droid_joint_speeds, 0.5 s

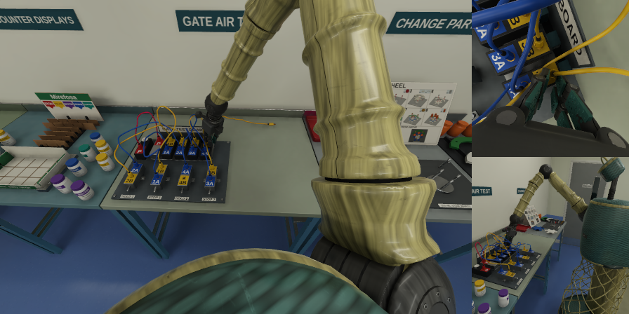R joints 135 18 6 109 -46 -14 15, 771 -276 77, 29 8 -95, 30 -95 1, 15. Torso joints 681. Base. Head -30 46. Camera 120 -41 670, 60 -35 -72, -50 -87 0

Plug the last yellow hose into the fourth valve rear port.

[0.02, -0.01, 0.00, 0.00, 0.00, -0.01, 0.00, 0.75, 0.000, 0.000, 0.000, -0.002, 0.00, 0.00]
